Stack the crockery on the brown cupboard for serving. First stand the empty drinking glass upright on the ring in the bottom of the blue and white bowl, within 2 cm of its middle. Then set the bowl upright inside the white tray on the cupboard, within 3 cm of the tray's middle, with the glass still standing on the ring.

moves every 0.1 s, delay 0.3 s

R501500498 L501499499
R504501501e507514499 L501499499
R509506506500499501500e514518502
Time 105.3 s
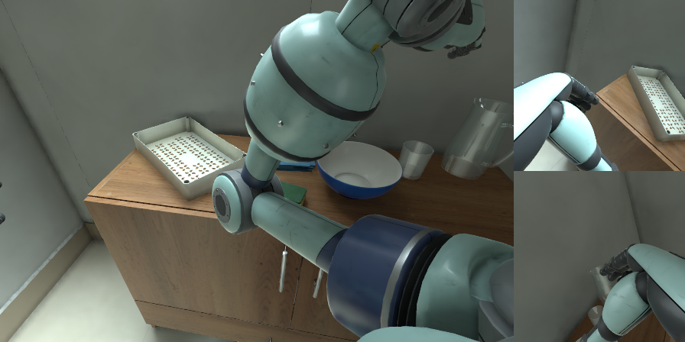C536 R553520354505556583598482507096t515488623i521606624m504606625r487607622e498570326 L407566320561566544569483430096t515512623i521394624m504394625r487393622e386589222

R516512512499499501500
R522518517498498501500
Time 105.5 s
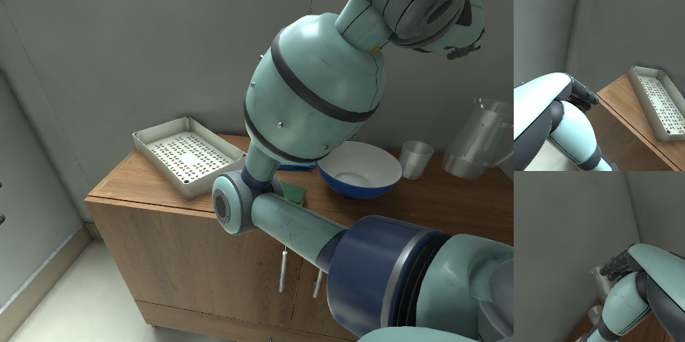C536 R553520354505556583598482506096t515488623i521606624m504606625r487607622e499571326 L407566320561566544569483430096t515512623i521394624m504394625r487393622e386589222

R527522522498498502500
R530526525498498502500e525531497
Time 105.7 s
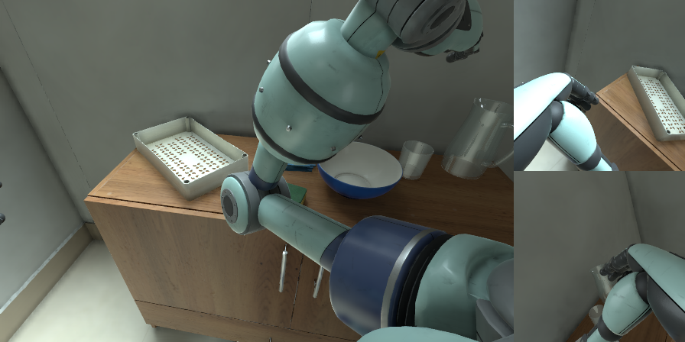C536 R555522356504556583598482507096t515488623i521606624m504606625r487607622e501572327 L407566320561566544569483430096t515512623i521394624m504394625r487393622e386589222

R533528527498498502500e528533497
R535530527498497502500
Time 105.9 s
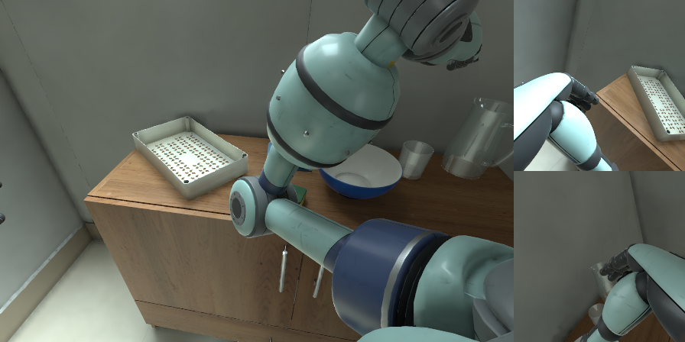C536 R561528361502558581598484510096t515488623i521606624m504606625r487607622e506577328 L407566320561566544569483430096t515512623i521394624m504394625r487393622e386589222

R534530526498497502500
R532530525497498502500
